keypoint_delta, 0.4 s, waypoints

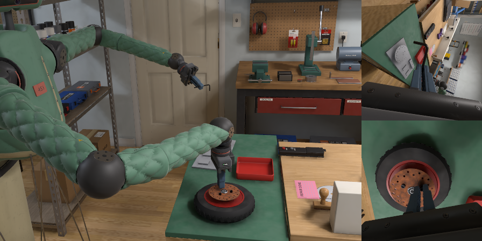R 117 723 1205, 0 100 0, -17 0 99, 8. L 79 557 1871, 58 48 -66, 25 -87 -42, 4. Base. Camera 809, -1 37 93, 100 4 0

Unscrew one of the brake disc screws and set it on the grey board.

R500499499506500512494500491 L500500500499504503502496499 B500500500
